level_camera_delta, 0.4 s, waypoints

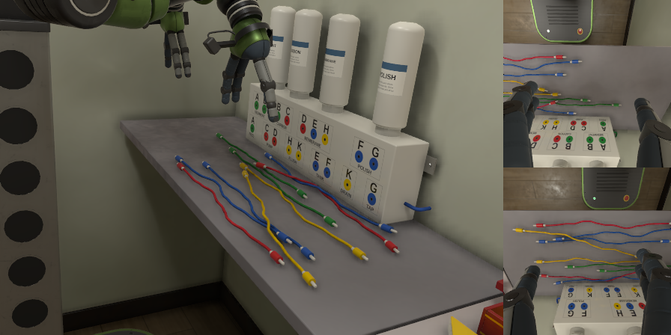R 15 196 900, 10 99 6, -54 0 84, 126, tips 0 -75 146, 12 74 147, -12 74 147. L -178 195 1261, 11 99 4, -39 0 92, 126, tips 0 75 146, 12 -74 147, -12 -74 147. Base. Camera 436, 3 34 94, 100 -9 0

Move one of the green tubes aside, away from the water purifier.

R498499498501500500500m500500500 L498499498501500500500t500500500i500500500m500500500 B515505513
